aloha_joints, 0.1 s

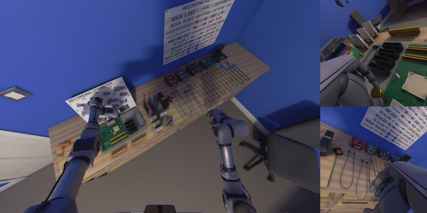R joints -7 18 124 14 -78 9, 433 -330 247, 0 0 -100, 100 2 0, 32, tips 15 23 124, 23 70 125, 5 70 126, -13 70 122, -33 70 109. L joints 33 19 41 52 -87 -109, 495 359 74, 1 0 -100, -1 100 0, 10, tips 16 -30 124, 22 -64 126, 5 -45 63, -12 -43 56, -28 -40 51. Torso joints 776. Base. Head 0 66. Camera 220 0 926, 41 0 -91, 0 -100 0
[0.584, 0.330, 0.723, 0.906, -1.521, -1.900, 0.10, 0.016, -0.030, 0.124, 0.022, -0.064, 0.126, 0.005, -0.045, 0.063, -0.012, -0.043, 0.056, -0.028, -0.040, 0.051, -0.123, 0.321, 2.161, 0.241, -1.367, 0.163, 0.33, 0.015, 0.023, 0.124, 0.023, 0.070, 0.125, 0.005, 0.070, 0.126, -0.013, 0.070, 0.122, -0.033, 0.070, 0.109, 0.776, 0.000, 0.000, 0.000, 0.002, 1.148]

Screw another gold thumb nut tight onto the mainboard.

[0.493, 0.350, 0.868, 0.957, -1.462, -1.710, 0.11, 0.016, -0.030, 0.124, 0.022, -0.065, 0.125, 0.005, -0.045, 0.062, -0.012, -0.041, 0.056, -0.028, -0.039, 0.051, -0.124, 0.323, 2.162, 0.243, -1.368, 0.165, 0.33, 0.015, 0.023, 0.124, 0.023, 0.070, 0.125, 0.005, 0.071, 0.125, -0.013, 0.070, 0.122, -0.033, 0.070, 0.109, 0.776, 0.000, 0.000, 0.000, 0.002, 1.148]
